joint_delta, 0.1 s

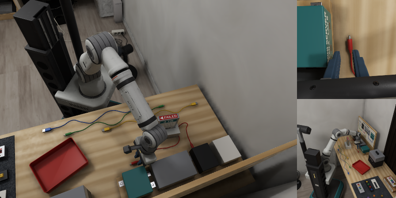R joints 38 28 89 -15 66 -71, 466 -384 68, -18 -16 -97, -63 77 -1, 23. Torso joints 274. Base. Camera 499 -635 940, -7 55 -84, 96 26 9

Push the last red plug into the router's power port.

R501499507500494501500
